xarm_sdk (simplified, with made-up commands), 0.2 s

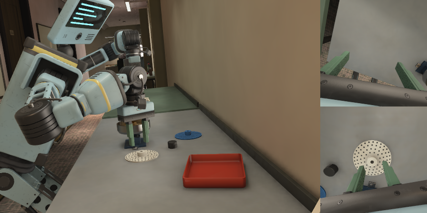R 332 -482 57, 0 0 -100, -96 -29 0, 42. L 432 15 204, 0 0 -100, 0 -100 0, 110. Base. Camera 165 -1435 333, 25 95 -17, 96 -27 -9
right.set_servo_cartesian([331.9, -481.6, 56.9, 179.8, 0.1, -73.1])
right.set_gripper_position(321)
left.set_servo_cartesian([432.1, 14.8, 203.8, 180.0, 0.0, 0.1])
left.set_gripper_position(850)
base.move(0.0, 0.0, 0.0)

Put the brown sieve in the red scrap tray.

right.set_servo_cartesian([333.4, -466.4, 106.2, 179.6, 0.2, -73.0])
left.set_servo_cartesian([432.2, 14.9, 203.7, 180.0, 0.0, 0.1])
base.move(0.1, -0.1, 0.0)
